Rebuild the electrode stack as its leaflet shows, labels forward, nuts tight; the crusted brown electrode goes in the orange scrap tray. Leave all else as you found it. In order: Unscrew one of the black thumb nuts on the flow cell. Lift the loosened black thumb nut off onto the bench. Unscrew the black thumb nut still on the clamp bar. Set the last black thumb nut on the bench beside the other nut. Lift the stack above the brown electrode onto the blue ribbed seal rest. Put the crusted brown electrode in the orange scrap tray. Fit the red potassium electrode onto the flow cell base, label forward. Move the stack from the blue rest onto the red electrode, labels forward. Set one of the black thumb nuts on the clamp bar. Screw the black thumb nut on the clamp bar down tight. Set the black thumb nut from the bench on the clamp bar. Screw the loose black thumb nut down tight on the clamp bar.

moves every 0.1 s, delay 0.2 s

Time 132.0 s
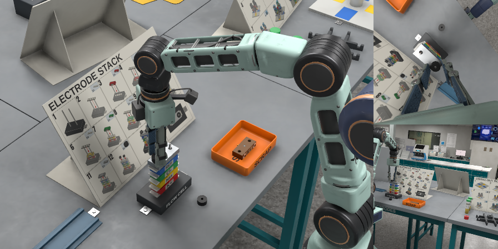C542 R486753511500600500555500417035e565663477

R500500500500446500500
R500500500500446500500
R500500500500446500500e502501508
R500500500500446499500
R500500501500446500500
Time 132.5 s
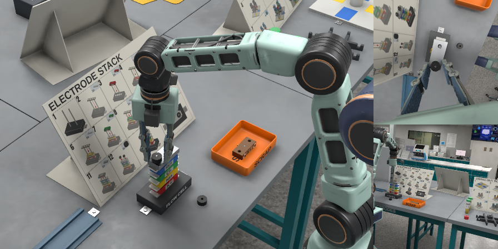C542 R486753511500600500600500494035e566664478

R500500500500445500500
R500500500500445500500
R500500500500446500500
R500500500500446500500
R500500500500446500500
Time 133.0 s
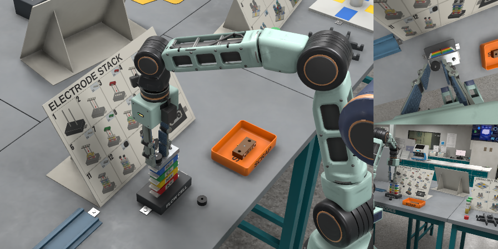C542 R486753511500600500547500588035e567664482

R500501500500446499500e502502510
R500500500500446499500
R500500500500446500500
R500500499499445500500
R500500500500446500500
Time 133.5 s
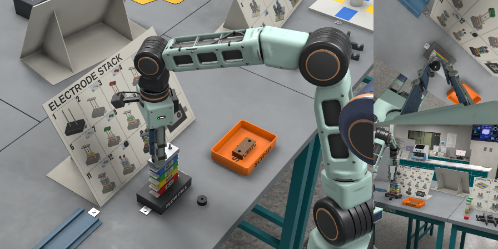C542 R486753511501600501458500591035e568665485

R500500501500446500500e503503512
R500500500500446500500
R500500500500447500500
R500500499500446500500
R500501500500446499500
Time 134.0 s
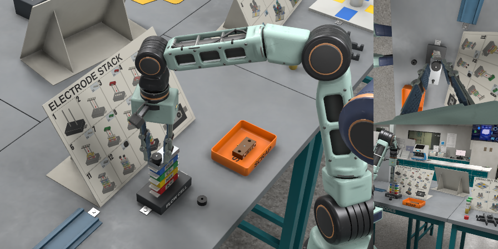C542 R486753511500600501401500511035e570666491

R500501501500446499500e503509520
R500500500499446500500
R500499500499450500482
R500500500500467500500
R500501500500490500500
